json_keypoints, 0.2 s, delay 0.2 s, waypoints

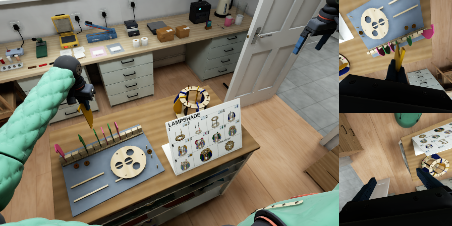R 630 -390 536, 0 0 -100, 0 100 0, 110. L 747 555 338, 4 -1 -100, 40 91 0, 3. Base. Camera 107 410 970, 61 -22 -76, -31 -95 3
{"right": {"points": [630.4, -390.0, 656.1, 630.1, -455.2, 536.1, 630.1, -325.2, 536.0]}, "left": {"points": [742.5, 556.8, 457.8, 751.8, 565.6, 337.9, 742.4, 544.5, 337.9]}, "base": [0.0, 0.0, 0.000]}

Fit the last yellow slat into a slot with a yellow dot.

{"right": {"points": [629.8, -390.3, 656.5, 629.7, -455.3, 536.5, 629.7, -325.3, 536.5]}, "left": {"points": [742.7, 440.0, 455.4, 756.1, 439.4, 335.8, 740.5, 426.7, 335.8]}, "base": [-0.5, 0.2, 0.000]}
